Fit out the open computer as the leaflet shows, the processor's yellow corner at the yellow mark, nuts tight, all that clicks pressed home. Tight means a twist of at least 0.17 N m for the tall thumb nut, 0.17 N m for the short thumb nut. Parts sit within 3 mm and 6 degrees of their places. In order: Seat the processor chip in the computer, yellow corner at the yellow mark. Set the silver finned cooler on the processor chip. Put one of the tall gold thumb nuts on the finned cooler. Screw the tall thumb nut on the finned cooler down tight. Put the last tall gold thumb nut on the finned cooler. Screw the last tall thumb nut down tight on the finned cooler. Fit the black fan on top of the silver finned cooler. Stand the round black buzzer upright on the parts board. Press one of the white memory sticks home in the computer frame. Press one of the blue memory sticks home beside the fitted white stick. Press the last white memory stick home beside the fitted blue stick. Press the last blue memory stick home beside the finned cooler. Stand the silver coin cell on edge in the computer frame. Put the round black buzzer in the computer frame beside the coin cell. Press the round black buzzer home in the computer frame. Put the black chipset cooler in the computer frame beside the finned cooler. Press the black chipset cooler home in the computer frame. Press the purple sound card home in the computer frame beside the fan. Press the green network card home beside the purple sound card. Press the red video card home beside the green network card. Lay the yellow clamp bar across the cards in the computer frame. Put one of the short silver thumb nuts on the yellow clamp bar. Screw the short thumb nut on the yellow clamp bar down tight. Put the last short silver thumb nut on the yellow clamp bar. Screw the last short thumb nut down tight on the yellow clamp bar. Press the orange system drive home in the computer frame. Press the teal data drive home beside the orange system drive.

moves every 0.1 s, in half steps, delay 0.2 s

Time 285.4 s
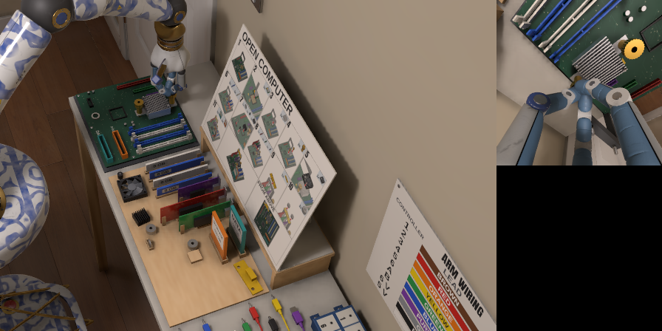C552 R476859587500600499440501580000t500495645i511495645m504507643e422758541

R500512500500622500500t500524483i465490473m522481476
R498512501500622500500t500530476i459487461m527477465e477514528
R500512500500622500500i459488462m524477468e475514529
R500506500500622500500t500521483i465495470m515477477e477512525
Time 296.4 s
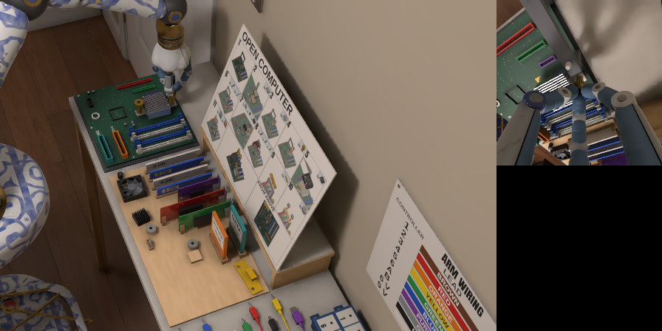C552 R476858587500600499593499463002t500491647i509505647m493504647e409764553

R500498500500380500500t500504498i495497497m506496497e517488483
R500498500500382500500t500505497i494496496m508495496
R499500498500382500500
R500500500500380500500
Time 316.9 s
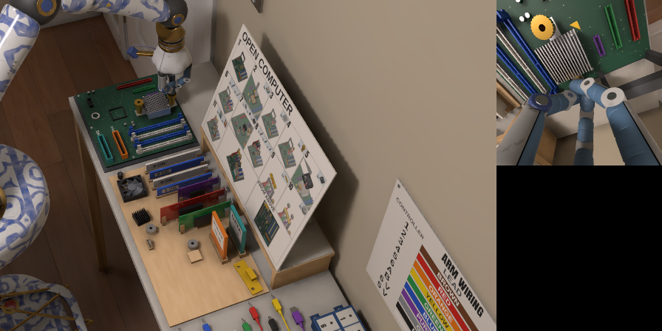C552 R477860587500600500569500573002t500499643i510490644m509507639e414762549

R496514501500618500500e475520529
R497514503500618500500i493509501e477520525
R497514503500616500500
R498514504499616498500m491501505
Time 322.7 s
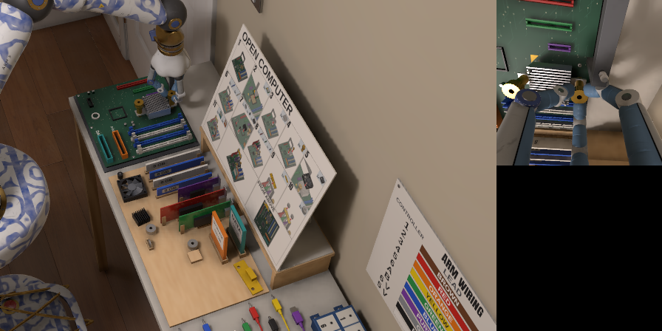C552 R476863587500600499600500494015t500485645i514507645m487509645e409766555

R502498499500510500500i461482466m535476466
hold
hold
R502498499500502500500
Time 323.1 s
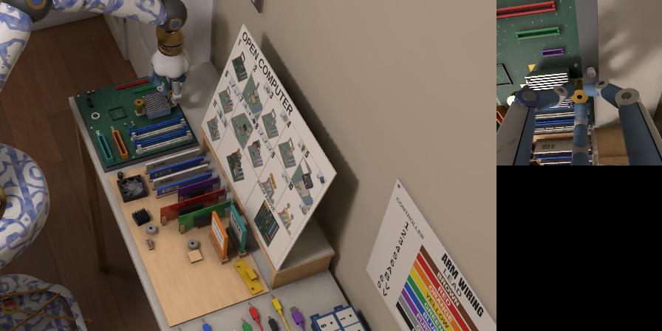C552 R476863587500600499598500479015t500485646i515506645m488510645e409767555

R500498500500506500500
R500498500500506500500i460483465m534475466
R502498499500506500500
R502498499500506500500
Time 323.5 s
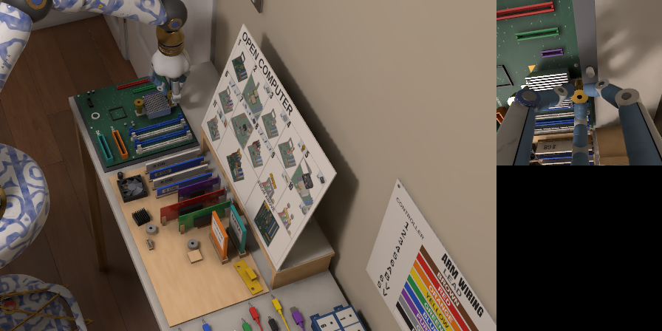C552 R476863587500600499597500477015t500485645i514506645m488510645e409767555

R502498499500506500500
R502498499500506500500
R502498499500508500500
R500498500500508500500
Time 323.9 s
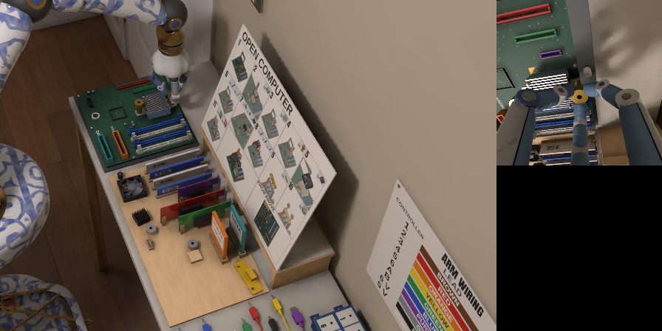C552 R476863587500600499596500473015t500485646i514506645m487509645e409767555

R500498500500506500500i460484466m534474466
hold
hold
R502498499500516500500
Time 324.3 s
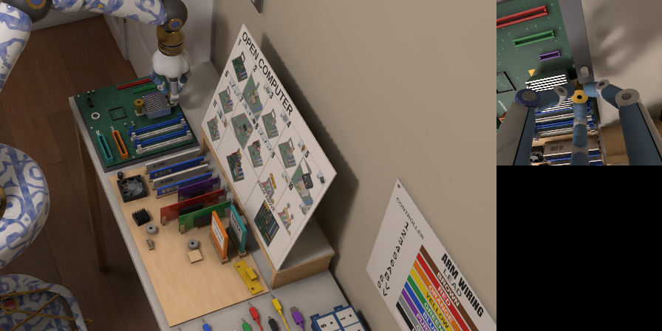C552 R476863587500600499595500469015t500485645i514507645m487509645e409767555

R502498499500530500500
R502498499500536500500
R502498499500534500500
R500498500500522500500
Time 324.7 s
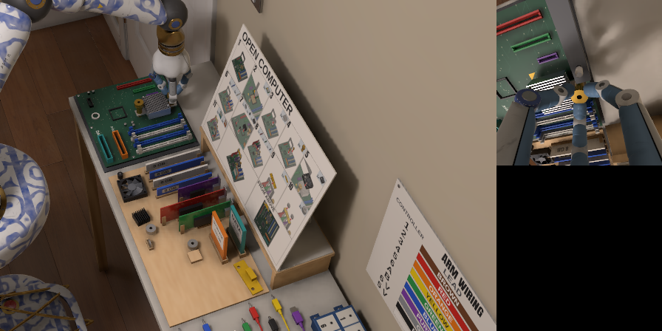C552 R476863587500600499590500456015t500485646i514507645m487509645e408768556

hold
hold
R500498500499514498500
R502498499499530498500m533473465
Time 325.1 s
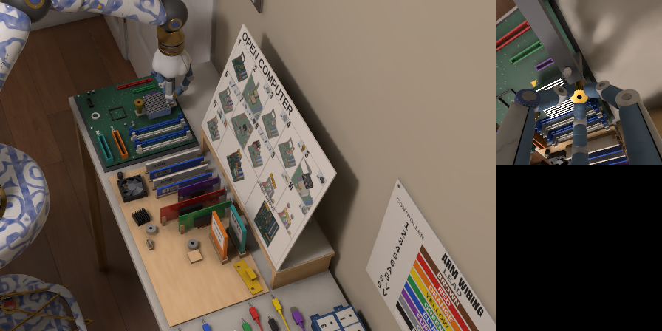C552 R476863587500600499584500445015t500485646i513507645m487509645e408768556

R502498499500538500500
R502498499500534500500
R500498500502522499500i459485465
hold
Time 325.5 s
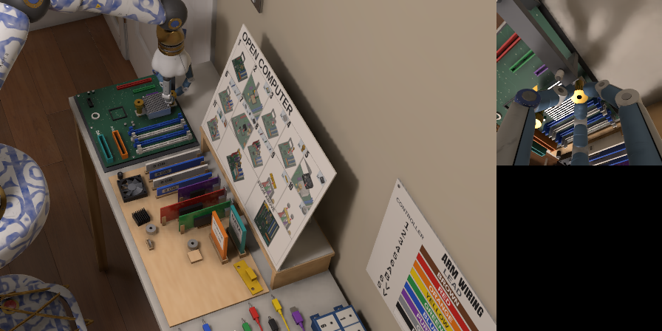C552 R476863587500600499571499430015t500485646i514506645m488510645e407769557

hold
R502498499500502500500t501531478i459487465m532471465
R502498499500504500500
hold
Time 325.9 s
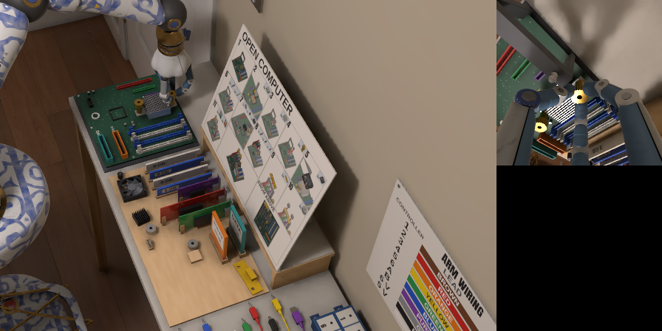C552 R476863587500600500567499425015t500485645i514506645m488510645e407769557

hold
Rt501531478i458488466m532470465
R500498500500504500500
hold
hold
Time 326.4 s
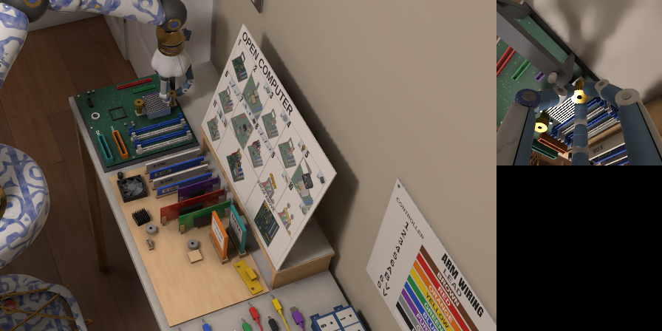C552 R476863587500600500566499425015t500485645i514506645m488510645e407769558

Rt501524485i466487474m529476473
Rt500509496i487496494m510490494
Rt500499500i500501500m500500501
Rt500499500i500501500m499500500
Rt500499500i501502500m498500500
Rt500499499m498500499
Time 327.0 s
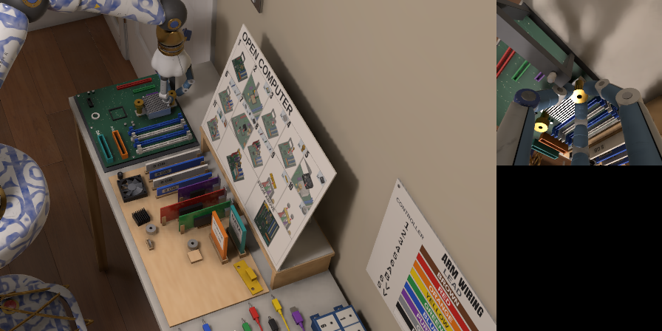C552 R476862587500600500565499424020t500483646i516506646m486512646e407769558

Rt500498499i501502499m498500499
hold
Ri501501500
hold
Rt500499501i501502501m498499501
Rt500498501i501502501
Rm498499501
R502496499e495504504
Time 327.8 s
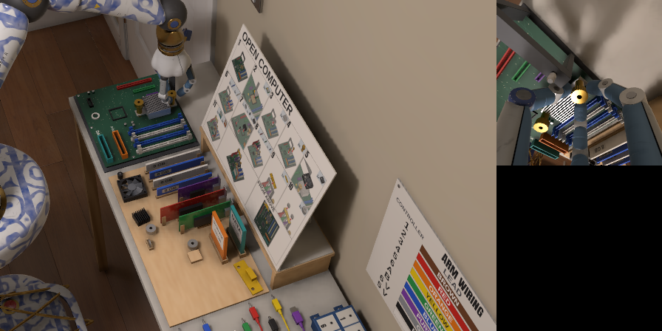C552 R476862587500600500565499424025t500480646i518509646m483511646e407769558

R502484499i501501500m499500500
R499470496500496500500t500497500i503502500m497502500
R492462470500482500500t500491500i508505500m492504500
R483462441500468500500t500486500i512507500m488507500
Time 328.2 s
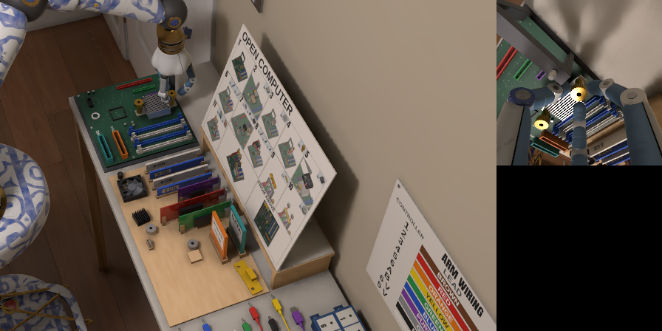C552 R476859587500600500565499424028t500478646i519511646m481511646e406768557

R475482416500454500500t500483500i515509500m485509500
R473506402498444501500t500484500i514508500m486508500
R473518396497440500500t500490500
R472518394497440500500i505503500
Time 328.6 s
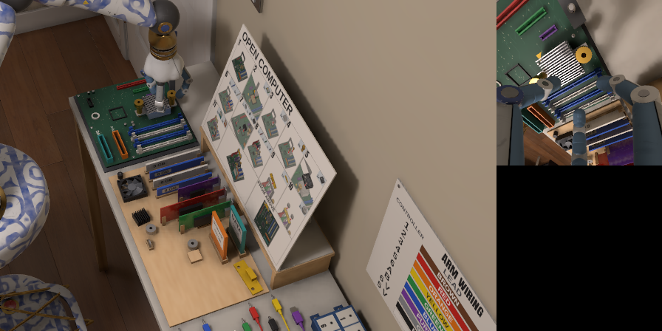C552 R472856571501600500586500448062t500460646i533519647m467519646e402755549

R469518394498442501500
R472518394498442501500i501501500
R473518396498440501500e512466447
R472518397498442501500e514470449
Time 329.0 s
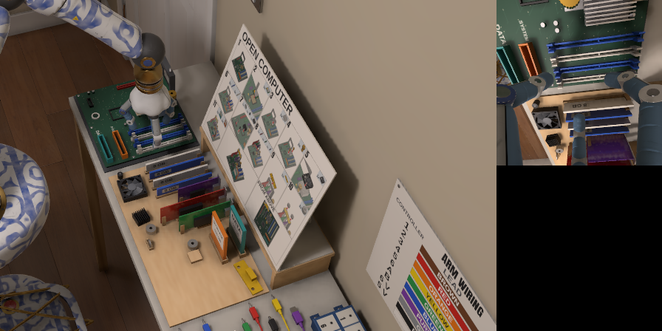C552 R466860549501600500599499490072t500456646i538522647m462522646e404744537

R473518402498446501500
R477516412498450501500
R483518438497464500500
R491518465497480500500
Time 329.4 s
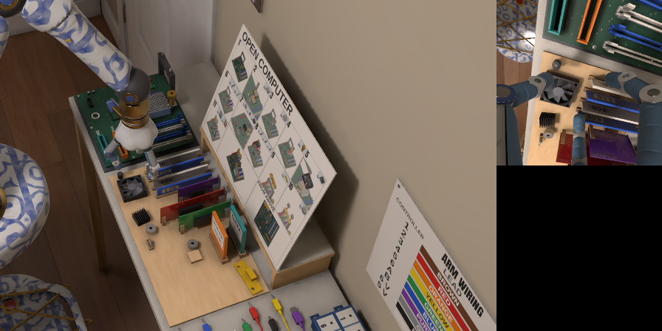C552 R460864528500600501595500530072t500456646i538522647m462522646e408738526

R497514487498492501500
R499510496
R500504500500500500500
hold
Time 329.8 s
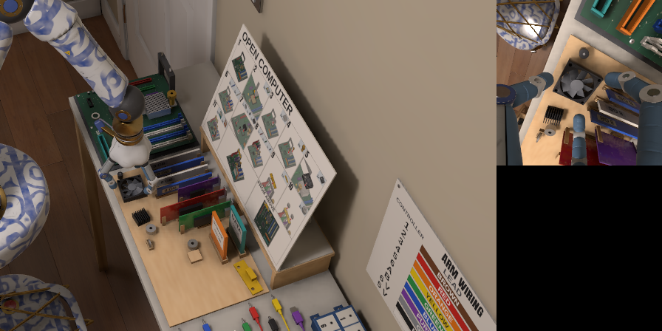C552 R459867523500600500592500539072t500456646i538522647m462522646e410739524

hold
hold
R500512497
R500522497
R499526498
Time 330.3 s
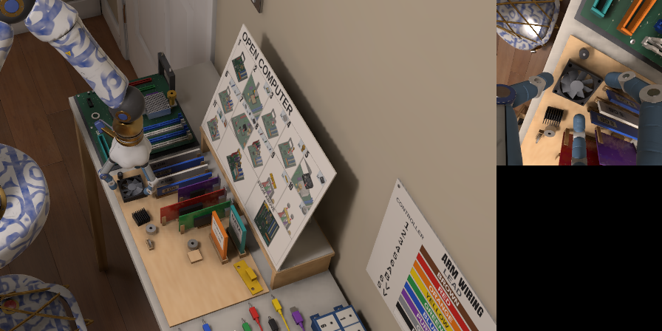C552 R459868523500600500592500539072t500456646i538522647m462522646e411739524

R500522500502500499500
R500516500
R500508500
R500502500
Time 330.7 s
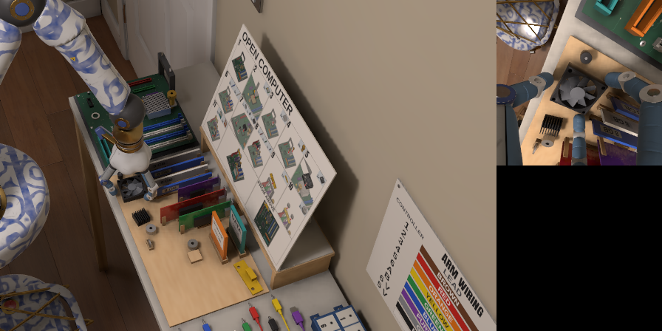C552 R459873523500600500592500539072t500456646i538522647m462522646e415741525

hold
R500500500
Rt500503500i498499500m502499500
Rt500505500i496498500m504498500
hold
Rt500505500i496497500m504498500
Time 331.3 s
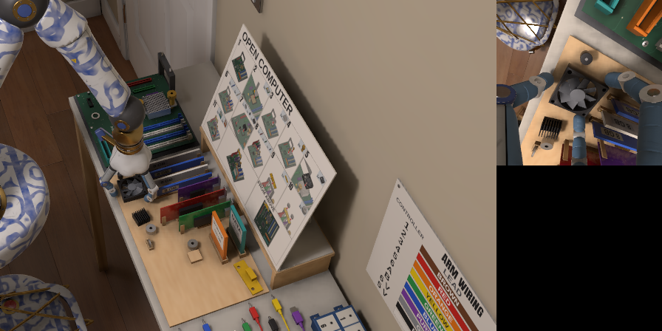C552 R459873523500600500592500539069t500458646i537522647m463521646e415742525

Rt500505500i496497500m504498500
Rt500500501i499500500m501500500
Rt500505499i491496498m508495498
Rt500512497i483491495m516490495
Rt500517494i478488492m522488492
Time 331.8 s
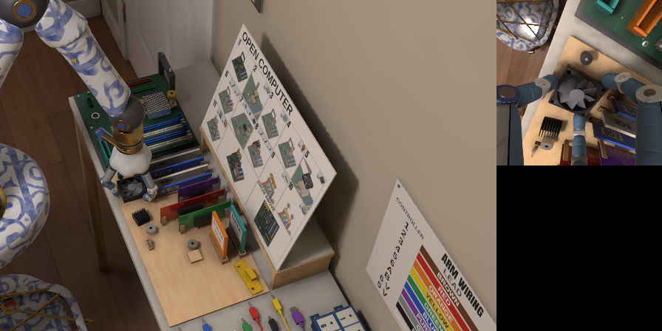C552 R459873523500600501592500539064t500461647i535520647m466520647e415742525

Rt500516495m521489493
Ri480489493
Rt500514496
hold
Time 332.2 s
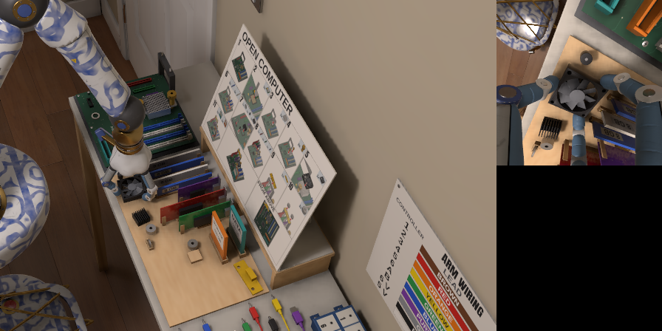C552 R459873523500600500592500539059t500464646i533519646m467519646e415742525

R500496500
R500484500
R500468503500502500500
R503444516500512500500
R506426534500526500500
R508434562498546501500
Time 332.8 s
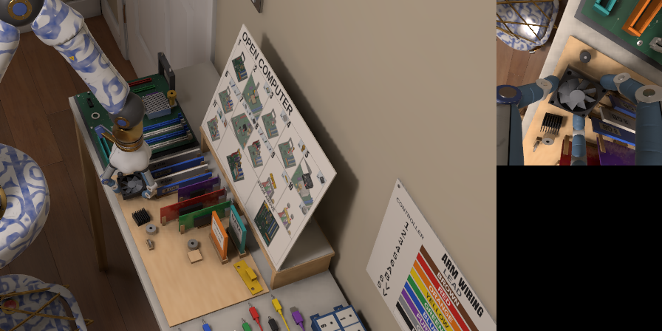C552 R459868524500600501593500537059t500464646i533519646m467519646e410738524

R511456586498566501500e457512551
R515478603498576501500e470530569
R515490609500580500500m521490493e476540573
R515496609500582500500e481546572
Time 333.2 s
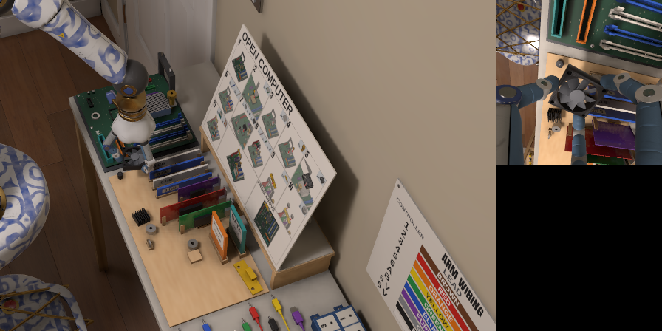C552 R461856538500600500600500500059t500464646i533519646m467518646e400740532

R515496609502580499500e482550568
R515496609502580499500e485556566
R515498606502580499500e489560560
R513506597503574500500e496560554
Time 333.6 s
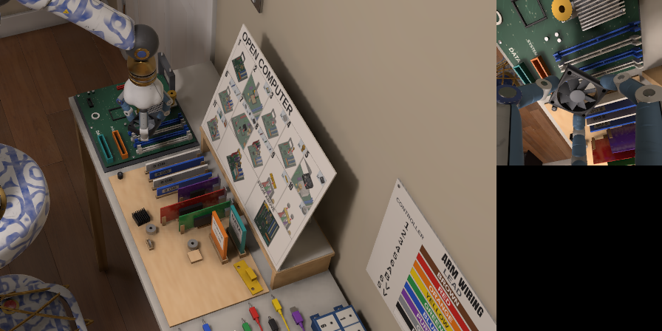C552 R464855561500600499583499444059t500464646i533519646m467519646e396750547

R512514585503562500500
R509522553502540499500
R506526522502518499500
R501522504
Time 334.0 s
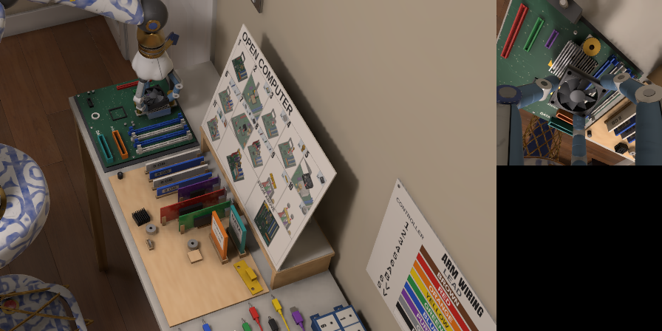C552 R467856581500600499546499411059t500464646i533519646m467519646e396762557

R501512502
hold
R500502500
hold
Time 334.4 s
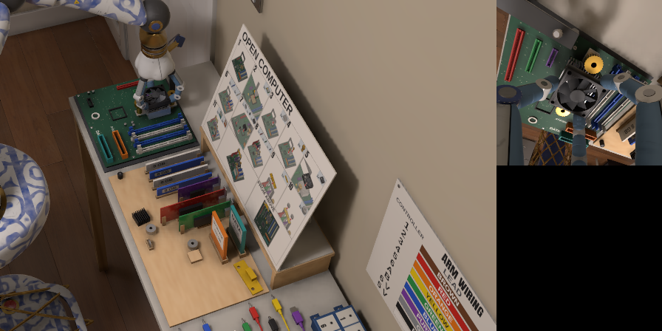C552 R467860582500600499542499409059t500464646i533519646m467519646e397764558

hold
hold
R499506498
R497514500497500500500i479490493m522491493
R498514501
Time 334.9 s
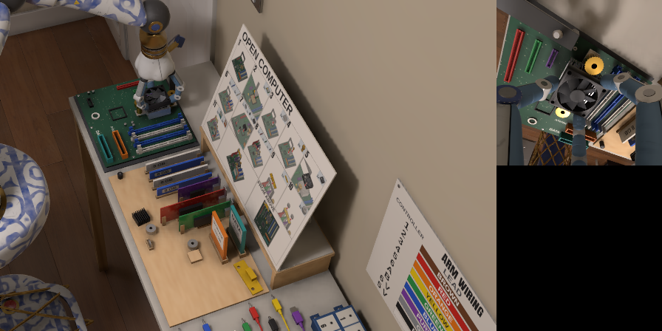C552 R467860582500600500542499409059t500464646i533519646m467519646e397764558

R500510500
hold
hold
hold
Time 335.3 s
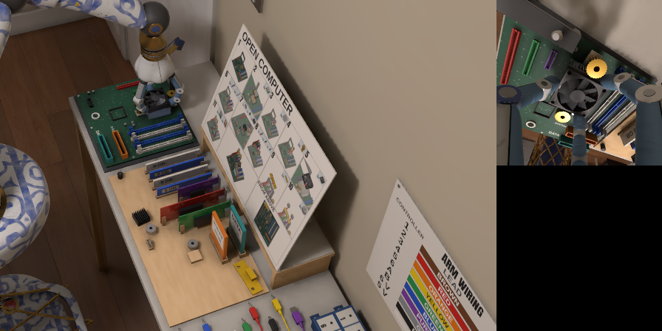C552 R467863582500600498542498409059t500464646i533519646m467519646e397765559

R500506500t500522492i469484487m531484487
R500512500t500529488i462480480m538480480
R500518500i461480480m539480480
R500522500i462480480m538481480
R502524499t500527489i463479481m536479481
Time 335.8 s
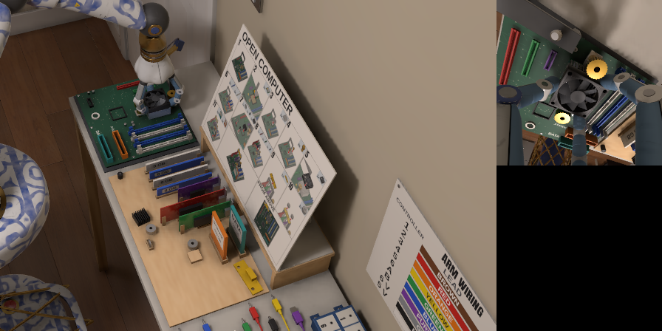C552 R467864582501600499542498409057t500466645i533519645m468519645e397766559

R502524499
hold
Rt500529488i462479480m538479480
hold
hold
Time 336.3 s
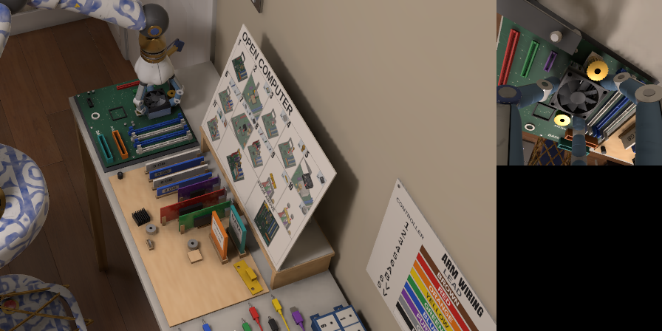C552 R467864583501600499542499409056t500466645i533518645m468518645e398766559

R500516497
R500508497
R500502497
R500496497
R500496497
hold
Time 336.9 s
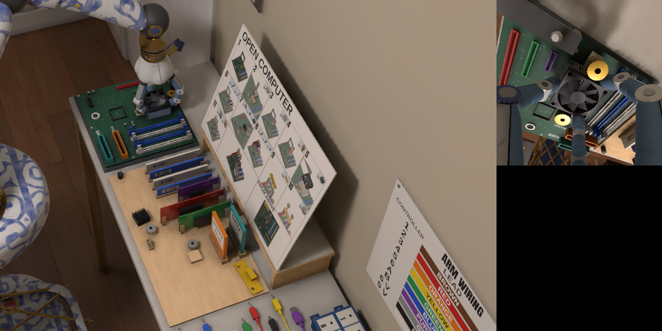C552 R467864582500600499542499409056t500466645i533518645m468518645e397766559

Rt500528489m537480481
R502496499t500527489i463480481
hold
Rt500521493i471485488m529484488
Rt500507498i489494497m510494497
R502498499t500499500i501500500m500501500
Rt500499500m499501500
Rt500499500i501501500m499501500
Rt500499500i501501500m499501500
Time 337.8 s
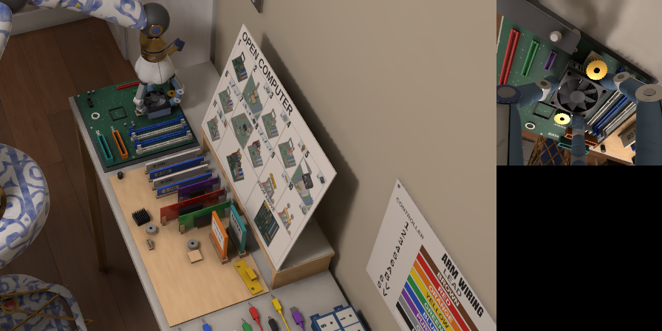C552 R467864582500600498542498409062t500463646i535518646m465519646e398766559

Rt500496500i503503500m497502500
Rt500494500i504504500m497503500
Rt500494501i502503501
Rt500503501i496499501m504499501
Rt500504501i496498501
Ri496498500
